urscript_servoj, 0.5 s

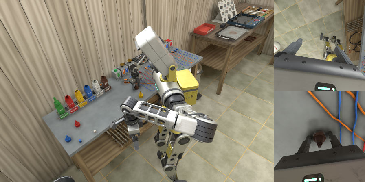R joints 69 110 -108 123 73 -54 76, 192 -458 15, 0 0 -100, -86 -52 0, 58. L joints 3 122 22 118 130 -94 35, 303 317 360, 0 0 -100, 0 -100 0, 110. Torso joints 478. Base. Camera 315 844 1095, -7 -75 -65, -98 17 -9
servoj([1.1964, 1.9271, -1.8904, 2.1552, 1.2770, -0.9485, 1.3293]) # right
rq_move(120) # right
servoj([0.0497, 2.1323, 0.3829, 2.0666, 2.2669, -1.6363, 0.6169]) # left
rq_move(0) # left
set_torso([0.478])
set_base([0.000, 0.000, 0.0000])

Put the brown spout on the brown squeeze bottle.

servoj([1.2045, 1.9275, -1.8972, 2.1550, 1.2744, -0.9501, 1.3297]) # right
rq_move(177) # right
